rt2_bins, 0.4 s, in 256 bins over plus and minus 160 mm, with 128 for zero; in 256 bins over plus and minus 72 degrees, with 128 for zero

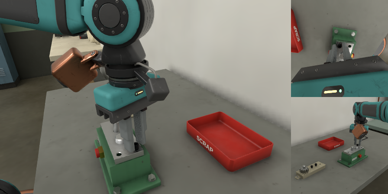R 414 -358 93, 0 0 -100, -98 -21 0, 19. Camera 279 -636 323, 47 78 -42, 84 -54 -7

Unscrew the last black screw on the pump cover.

0 129 128 128 128 128 46 212
